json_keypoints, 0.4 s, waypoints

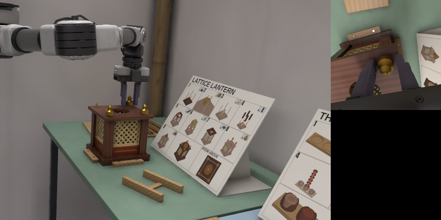R 651 -72 167, 0 0 -100, 100 -2 0, 33. Base. Camera 160 -1197 420, 48 85 -22, 88 -47 9
{"arm": {"points": [651.2, -72.3, 287.1, 624.5, -71.5, 167.2, 677.2, -72.6, 167.0]}, "base": [0.0, 0.0, 0.000]}

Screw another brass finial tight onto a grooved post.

{"arm": {"points": [651.4, -71.7, 287.3, 635.1, -92.8, 167.3, 667.0, -50.8, 167.2]}, "base": [-0.1, 0.0, 0.000]}
